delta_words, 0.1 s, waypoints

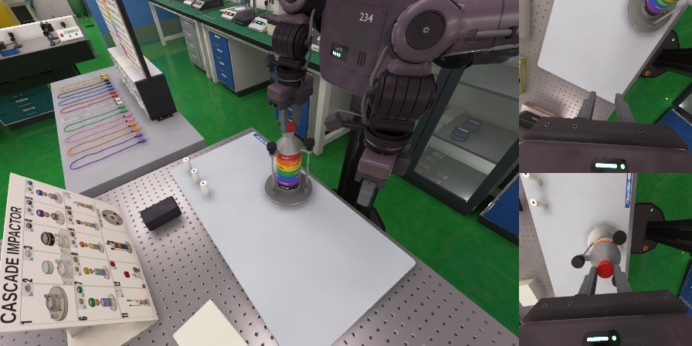R 54 380 568, 0 100 0, 78 1 63, 30. L 186 389 328, 0 100 0, 52 0 85, 35. Base. Camera 652, -5 70 71, 100 7 0

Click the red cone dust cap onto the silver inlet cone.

R down 4 away 1 cw 1 close 30 L right 0 tipaway 0 B500500500
